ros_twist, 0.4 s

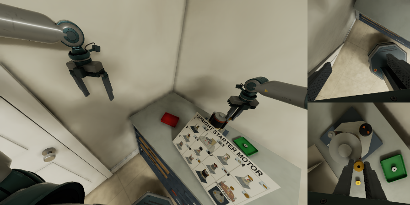R 667 -385 1072, 0 0 -100, 4 -100 0, 23. L 469 371 1290, 0 0 -100, 0 -100 0, 128. Base. Camera 137 18 1611, 72 16 -68, 21 -98 0

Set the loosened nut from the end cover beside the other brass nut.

right_twist: {linear: {x: 0.000, y: -0.001, z: -0.002}, angular: {x: 0.00, y: 0.00, z: 0.02}}
right_gripper: {position: 0.000}
left_twist: {linear: {x: 0.000, y: 0.000, z: 0.000}, angular: {x: 0.00, y: 0.00, z: 0.00}}
left_gripper: {position: 0.128}
cmd_vel: {linear: {x: 0.000, y: 0.000}, angular: {z: 0.000}}
